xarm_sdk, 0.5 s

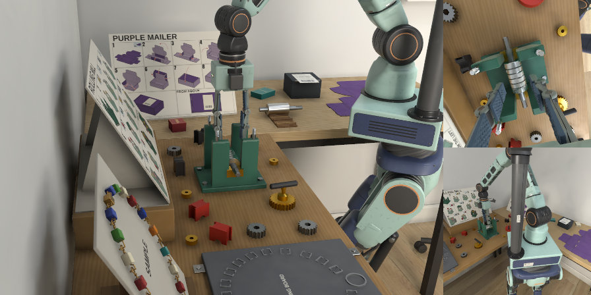R 362 326 136, -2 -1 -100, -80 -60 2, 49. Base. Camera -116 1446 633, 37 -83 -41, -91 -42 3
arm.set_servo_cartesian([362.4, 326.4, 135.9, 179.0, 0.2, -53.4])
arm.set_gripper_position(300)
base.move(0.0, 0.0, 0.0)

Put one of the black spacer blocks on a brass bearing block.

arm.set_servo_cartesian([423.7, 295.6, 210.9, 179.4, 0.1, -52.4])
arm.set_gripper_position(195)
base.move(-0.3, 0.1, 0.0)
